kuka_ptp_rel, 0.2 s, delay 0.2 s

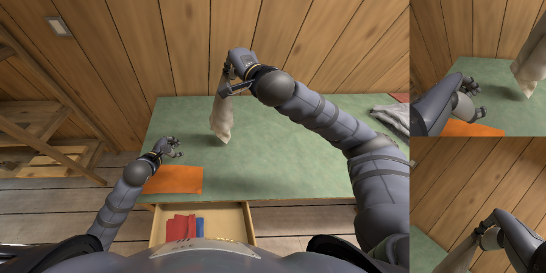R joints 67 39 -56 126 15 -70 59, 583 -74 1223, 68 20 -71, 68 20 71, 0, tips 15 39 125, 21 47 125, 8 47 126, -12 47 122, -28 49 109. L joints -6 23 -21 138 2 -68 70, 444 110 963, 33 -56 -76, -91 -40 -11, 34, tips 15 -22 124, 21 -71 125, 4 -71 126, -13 -72 122, -28 -74 109. Torso joints 750. Base. Head 0 52. Camera 125 0 1454, 62 0 -79, 0 -100 0

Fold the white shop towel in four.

L: GRIP(34.3)
